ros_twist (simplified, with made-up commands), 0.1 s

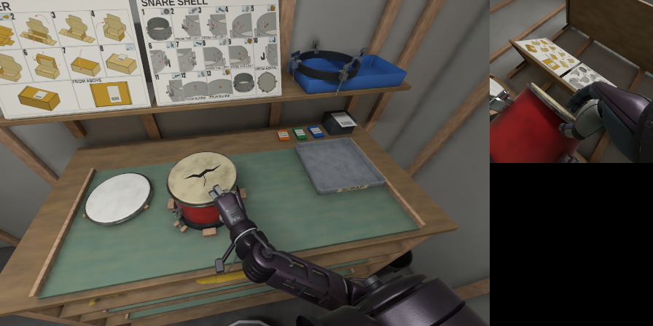R 439 -75 160, 80 11 -59, 58 8 81, 28, tips 12 19 104, 20 60 105, 5 59 105, -8 34 56, -18 33 50. Base. Head -22 46. Camera 124 -32 623, 65 -26 -72, -37 -93 0

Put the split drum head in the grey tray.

twist: {linear: {x: 0.005, y: -0.001, z: 0.045}, angular: {x: 0.00, y: 0.00, z: 0.00}}
gripper: {position: 0.028}
thumb: {thumb_x: 0.000, thumb_y: 0.000, thumb_z: 0.000}
index: {index_x: 0.000, index_y: 0.000, index_z: 0.000}
middle: {middle_x: 0.000, middle_y: 0.000, middle_z: 0.000}
ring: {ring_x: 0.000, ring_y: 0.000, ring_z: 0.000}
little: {little_x: 0.000, little_y: 0.000, little_z: 0.000}
cmd_vel: {linear: {x: 0.000, y: 0.000}, angular: {z: 0.00}}
head: {pan: 0.00, tilt: 0.00}
